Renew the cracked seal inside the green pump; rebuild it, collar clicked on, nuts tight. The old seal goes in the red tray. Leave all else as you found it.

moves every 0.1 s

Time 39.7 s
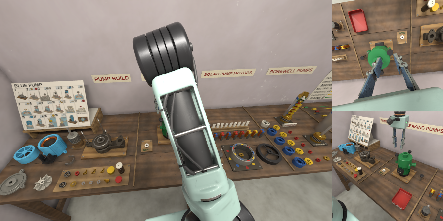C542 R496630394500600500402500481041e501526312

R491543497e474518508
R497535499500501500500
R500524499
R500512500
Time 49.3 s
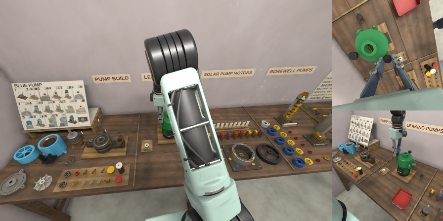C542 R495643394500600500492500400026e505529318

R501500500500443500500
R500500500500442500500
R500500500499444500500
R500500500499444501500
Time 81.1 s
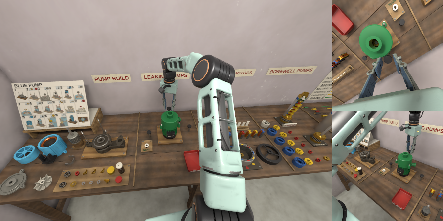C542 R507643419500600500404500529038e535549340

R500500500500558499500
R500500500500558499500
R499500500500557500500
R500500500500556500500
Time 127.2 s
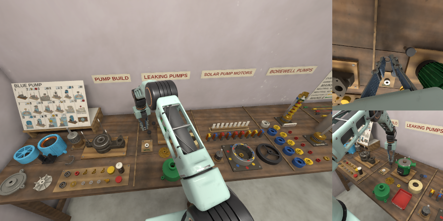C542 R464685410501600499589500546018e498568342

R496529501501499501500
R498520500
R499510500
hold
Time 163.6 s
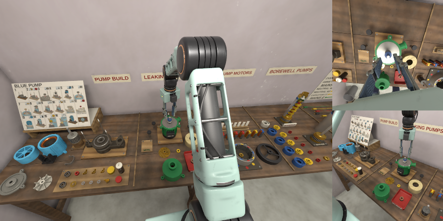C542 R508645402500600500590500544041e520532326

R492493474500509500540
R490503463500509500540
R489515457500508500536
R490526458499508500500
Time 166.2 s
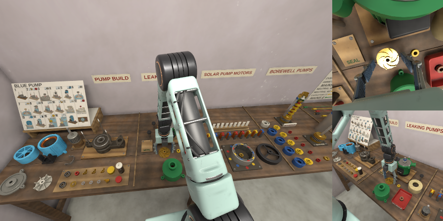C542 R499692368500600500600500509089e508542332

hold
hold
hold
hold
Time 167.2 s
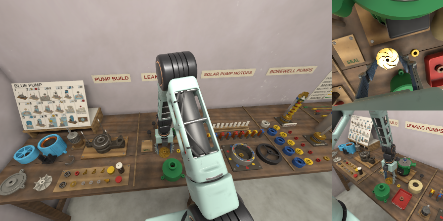C542 R499692368500600500600500509073e508542332

R500472500
R501459501
R501454502
R501451506
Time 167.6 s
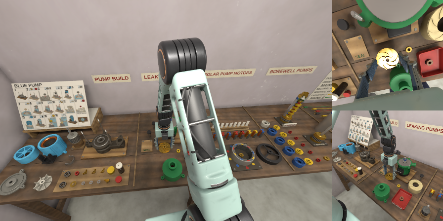C542 R500676369500600500600500509073e510531323

R502451508
R503451512
R505454516
R506458523
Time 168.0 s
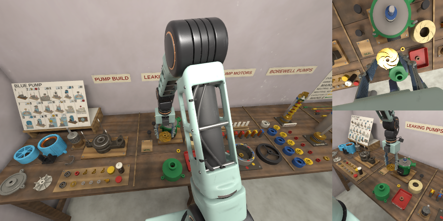C542 R501654374500600500600500509073e514522313

R507463529
R509471537
R510481542
R510494544
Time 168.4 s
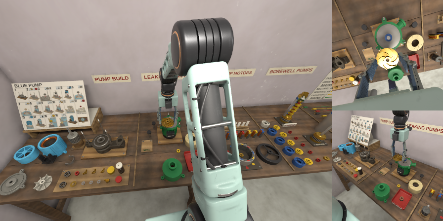C542 R505641389500600499600500509073e517524316

R509504541
R507511530
R504512519
R501507508
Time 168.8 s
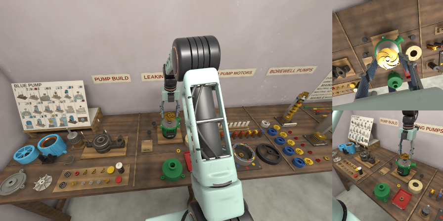C542 R508645402500600499600500509073e517533326

R500502502
hold
hold
hold
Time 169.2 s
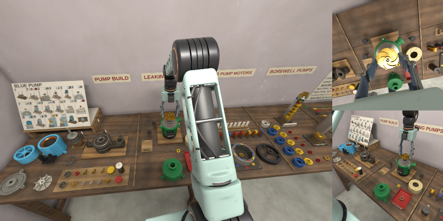C542 R508645403500600500600500509073e517533327

R500502500
R500504499
R500504499
R500504500
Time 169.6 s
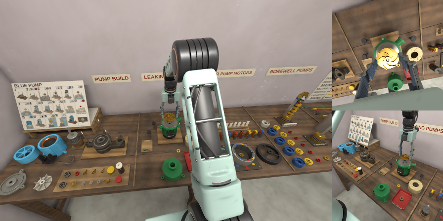C542 R508647403500600500600500509073e517533327

R500505500
R500505500
R500504500
R500504500
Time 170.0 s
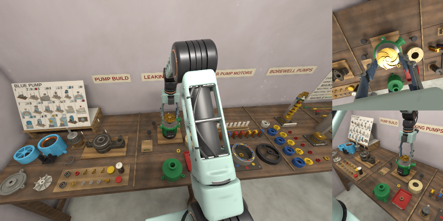C542 R508649403500600500600500509073e517534328

R500505500
R500505500
R500505500
R500504500
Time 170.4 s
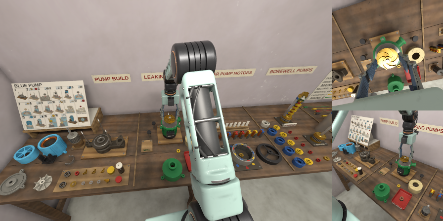C542 R508651403500600500600500509073e517535329

R500502500
hold
hold
R500502500500500500516
hold
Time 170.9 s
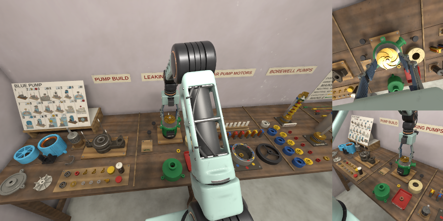C542 R508652403500600500600500509080e517535329

hold
hold
hold
hold
R500488499500499500500
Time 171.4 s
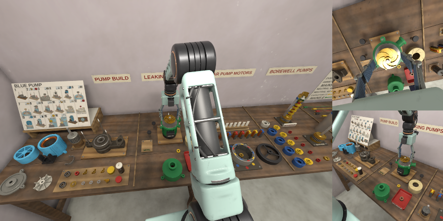C542 R508652403500600500600500509089e517536329

R501477497500497500500
R506478487500494500500
R511489475500492500500
R515503464500492500500
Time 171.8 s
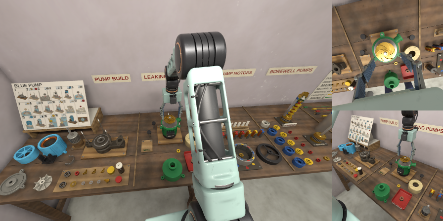C542 R511644397500600501598500517089e519528322

R518516458499493500460
R518528459499493500460
R516536463500492500460
R513542469500492500460
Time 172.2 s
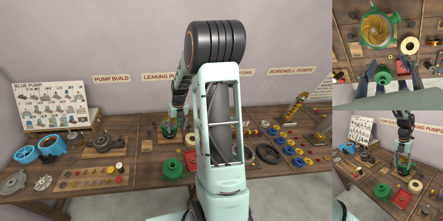C542 R518656380500600501596500529072e523524317

R510546475499492500465
R508551481499492500500
R505550488500492500500
R502542493500493500500
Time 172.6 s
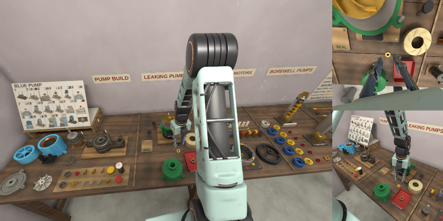C542 R521675371500600500592500539037e525532326

R501533496500493500500
R500517499
R500505500
hold
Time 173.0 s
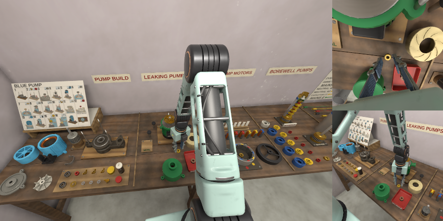C542 R522687370500600500589500546037e526537331

hold
R501506500
R501512500
R500513501
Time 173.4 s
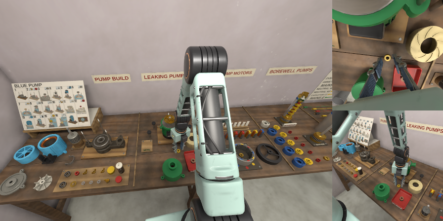C542 R522689370500600500589500546037e526539333

R500510500
R500505500500499500500
R500502500
hold
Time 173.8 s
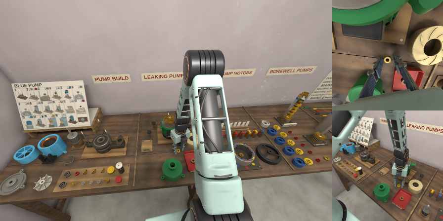C542 R522692370500600500588500547037e526542335

R500500499500500500463
hold
R500500500
hold
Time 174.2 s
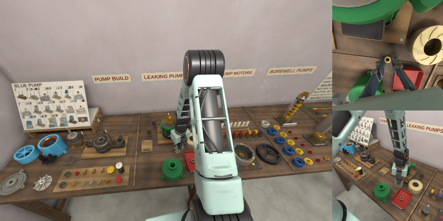C542 R522692370500600500588500547022e525541335

hold
hold
hold
hold
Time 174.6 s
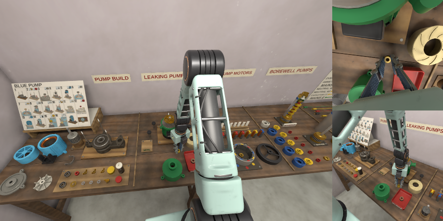C542 R522692370500600500588500547021e525541335

R500485500
R500468501
R499454504
R497450507
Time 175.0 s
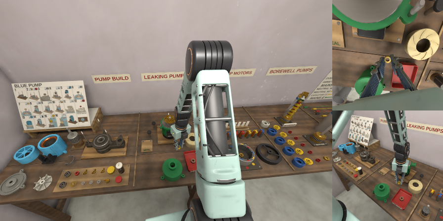C542 R522680371500600501588500547021e526533328

R494448512
R492449517
R490451524
R487455530
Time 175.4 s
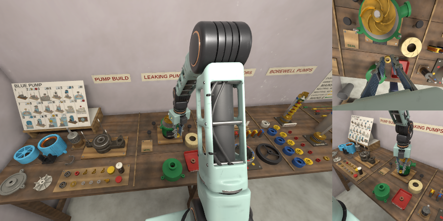C542 R519660377500600500588500547021e526524318

R484461536
R483467540
R482478542
R483489540
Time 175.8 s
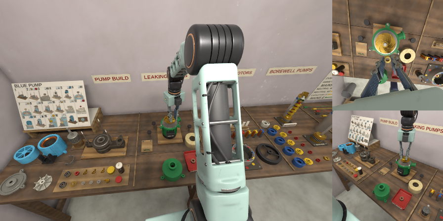C542 R512642395500600499588500547021e523527321

R488503529
R494512516
R497510506
hold
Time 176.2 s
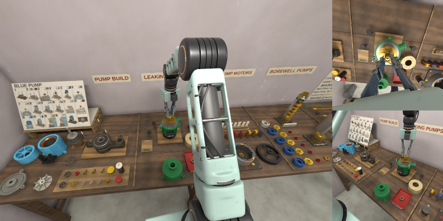C542 R508645403500600499588500547021e521533327

hold
hold
hold
R501502500
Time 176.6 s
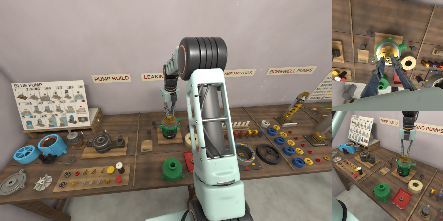C542 R508645403500600500588500547021e521533327

R501504500
R500504500
R500504500
R500504500
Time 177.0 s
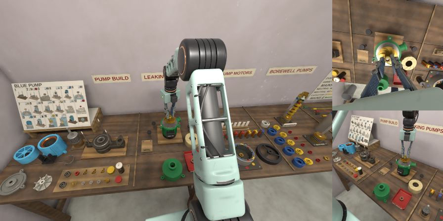C542 R508647403500600500588500547021e521533328

R500504500
R500505500
R500504500
R500502500
hold
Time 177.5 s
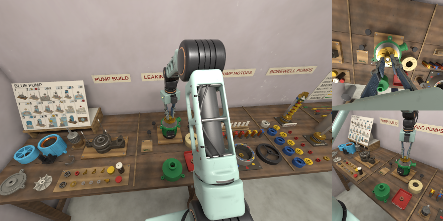C542 R508648403500600500588500547021e521534328

hold
R500504500
R500506500
R500509500
R500512500
